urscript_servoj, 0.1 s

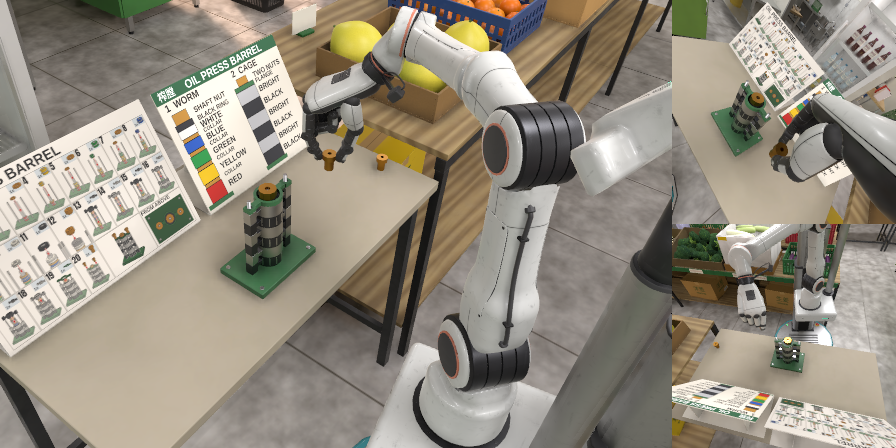R joints 51 1 102 15 78 -102, 466 -296 238, 0 -1 -100, 96 29 0, 11, tips 21 43 176, 22 86 178, 10 64 89, -14 60 80, -31 60 72. Torso joints 406. Base. Camera 73 635 959, 27 -69 -67, -91 -41 6
servoj([0.8899, 0.0107, 1.7753, 0.2565, 1.3700, -1.7776])
rq_move(234)
set_thumb([0.021, 0.043, 0.176])
set_index([0.022, 0.086, 0.178])
set_middle([0.010, 0.064, 0.089])
set_ring([-0.014, 0.060, 0.080])
set_little([-0.031, 0.060, 0.072])
set_torso([0.406])
set_base([0.000, 0.000, 0.0000])

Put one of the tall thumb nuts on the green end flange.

servoj([0.7962, -0.0267, 1.7650, 0.2364, 1.3704, -1.6776])
rq_move(255)
set_thumb([0.028, 0.071, 0.167])
set_index([0.026, 0.061, 0.168])
set_ring([-0.015, 0.061, 0.079])
